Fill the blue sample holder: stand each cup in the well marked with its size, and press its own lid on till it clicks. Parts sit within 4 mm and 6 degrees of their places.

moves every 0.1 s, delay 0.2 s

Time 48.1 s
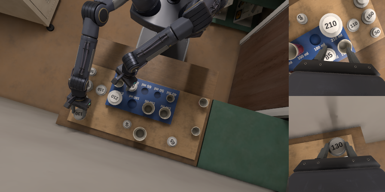C581 R412760266476578442408500538053e447690371 L473752304474594478436500577061e551669353

R550486501500496500500e519480502 L543498473500491500500e525497491
R551488501500496500500e521483500 L543499473500491500500
R552490501500495500500 L544501473500491500500
R553490501500495500500 L544502473499491500500
R552492501500496500500 L544503473499491500500
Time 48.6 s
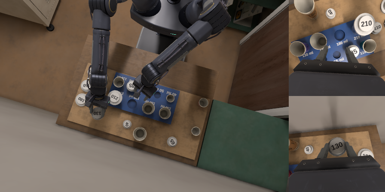C581 R440752266481577440405500530053e458676373 L496750289478594474424500565058e565665350

R552493501500496500500 L544504473500491500500
R552493501500495500500 L543504473500491500500
R552493501500495500500 L542504473500491500500
R552494501500495500500 L543505473500491500500
R552496501501495500500 L543505473500491500500
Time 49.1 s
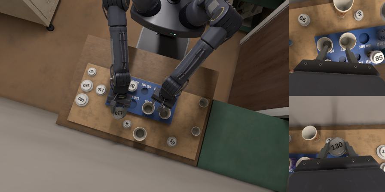C581 R468748266486577438402500522053e472669373 L520753273482594471414500551058e575665347

R552496501500496500500 L543505473499491500500
R553496501500496500500 L544506473499491500500
R553497501500495500500 L544506474500491500500
R552498501500495500500 L543506474500491500500
R552502502500496500500 L542506473499491499500
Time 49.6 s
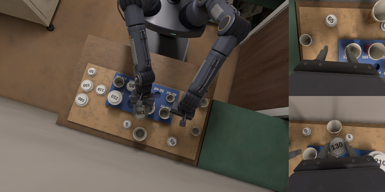C581 R497746266492578438401500513053e487667373 L544756258487594468406499535058e584669342

R551503501500496500500 L542507474499491499500
R544507501500496500500 L537507478500492500500
R534510501499496500500 L530507482500493500500
R519510502 L518505488499496500500
R508508502500499499500 L510503494499498500500
